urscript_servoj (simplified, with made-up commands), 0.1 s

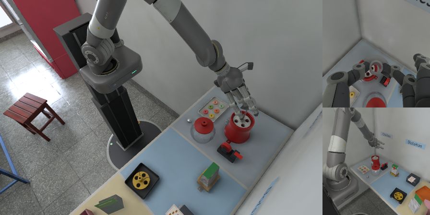R joints -28 29 -1 110 29 -2 56, 681 319 350, 61 30 -74, 52 -85 9, 28, tips 0 -27 175, 30 99 175, 0 24 177, -30 95 176. Torso joints 971. Base. Camera 844 -280 1012, -49 37 -79, 70 71 -10
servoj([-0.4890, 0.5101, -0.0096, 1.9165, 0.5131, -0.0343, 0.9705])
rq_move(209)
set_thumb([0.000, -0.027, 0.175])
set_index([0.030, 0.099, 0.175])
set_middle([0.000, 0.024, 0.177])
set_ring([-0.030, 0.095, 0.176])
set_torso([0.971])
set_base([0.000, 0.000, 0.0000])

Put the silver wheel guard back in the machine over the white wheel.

servoj([-0.6368, 0.5530, -0.1350, 1.8468, 0.5534, 0.0114, 0.9847])
rq_move(234)
set_thumb([0.000, -0.014, 0.171])
set_middle([0.000, 0.003, 0.170])
set_ring([-0.030, 0.094, 0.176])
